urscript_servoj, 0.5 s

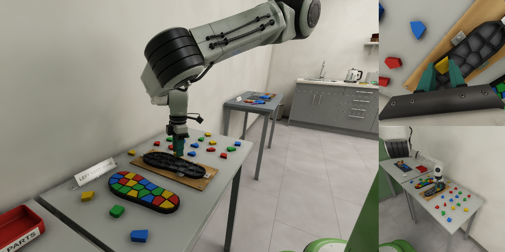R joints -59 74 120 110 -64 -69 -105, 660 9 56, -1 0 -100, -71 71 0, 32. Torso joints 530. Base. Camera 361 640 414, 35 -88 -33, -92 -38 3
servoj([-1.0344, 1.2946, 2.0902, 1.9221, -1.1106, -1.2105, -1.8339])
rq_move(169)
set_torso([0.530])
set_base([0.000, 0.000, 0.0000])

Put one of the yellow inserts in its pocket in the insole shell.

servoj([-1.0443, 1.2966, 2.0942, 1.9125, -1.1085, -1.2027, -1.8289])
rq_move(255)
set_torso([0.529])
set_base([0.000, 0.000, 0.0002])
